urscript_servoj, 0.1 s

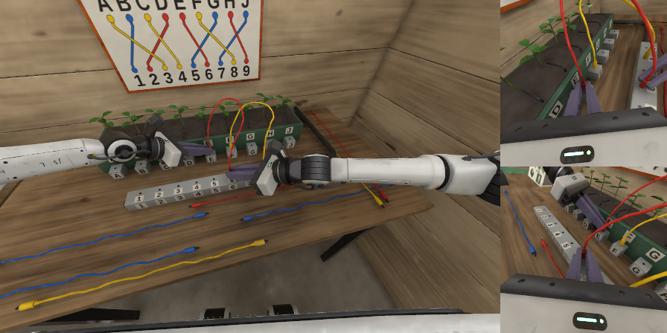R joints 76 42 -100 113 -141 20 38, 490 39 55, 41 76 -49, 88 -47 0, 11. L joints 88 53 -109 99 -88 14 -8, 601 133 57, 55 -61 -56, -74 -67 -1, 11. Torso joints 316. Base. Camera 147 -3 463, 67 -3 -74, -4 -100 0
servoj([1.3224, 0.7306, -1.7391, 1.9733, -2.4586, 0.3531, 0.6577]) # right
rq_move(233) # right
servoj([1.5385, 0.9335, -1.9042, 1.7193, -1.5393, 0.2500, -0.1320]) # left
rq_move(233) # left
set_torso([0.316])
set_base([0.000, 0.000, 0.0000])

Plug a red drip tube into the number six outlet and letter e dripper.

servoj([1.3242, 0.7243, -1.7471, 1.9682, -2.4509, 0.3575, 0.6556]) # right
rq_move(209) # right
servoj([1.5368, 0.9205, -1.9069, 1.7068, -1.5320, 0.2643, -0.1312]) # left
rq_move(209) # left
set_base([0.000, 0.000, 0.0001])
